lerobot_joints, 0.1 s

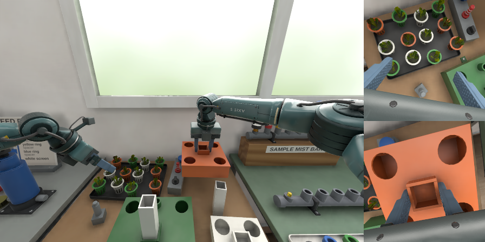R joints 111 16 -108 66 -74 81 49, 592 -91 202, 18 0 -98, -2 -100 0, 47. L joints 120 70 -111 109 -80 62 4, 500 284 205, 43 -30 -85, -56 -83 0, 110. Torso joints 262. Base. Head 0 20. Camera 123 0 500, 94 0 -34, 0 -100 0
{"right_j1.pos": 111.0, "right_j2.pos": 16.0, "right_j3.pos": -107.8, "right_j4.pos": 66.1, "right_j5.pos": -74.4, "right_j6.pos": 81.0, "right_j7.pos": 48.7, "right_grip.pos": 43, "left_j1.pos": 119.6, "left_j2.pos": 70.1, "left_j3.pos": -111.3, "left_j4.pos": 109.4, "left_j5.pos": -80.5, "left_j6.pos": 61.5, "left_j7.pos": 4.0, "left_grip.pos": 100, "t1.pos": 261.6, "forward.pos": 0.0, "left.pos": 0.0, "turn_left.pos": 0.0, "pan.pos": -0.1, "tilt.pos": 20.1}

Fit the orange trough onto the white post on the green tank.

{"right_j1.pos": 115.2, "right_j2.pos": 14.4, "right_j3.pos": -105.8, "right_j4.pos": 69.9, "right_j5.pos": -72.4, "right_j6.pos": 84.3, "right_j7.pos": 54.3, "right_grip.pos": 34, "left_j1.pos": 119.7, "left_j2.pos": 70.1, "left_j3.pos": -111.2, "left_j4.pos": 109.4, "left_j5.pos": -80.5, "left_j6.pos": 61.5, "left_j7.pos": 4.0, "left_grip.pos": 100, "t1.pos": 261.7, "forward.pos": 0.1, "left.pos": 0.1, "turn_left.pos": 0.0, "pan.pos": -0.1, "tilt.pos": 20.2}
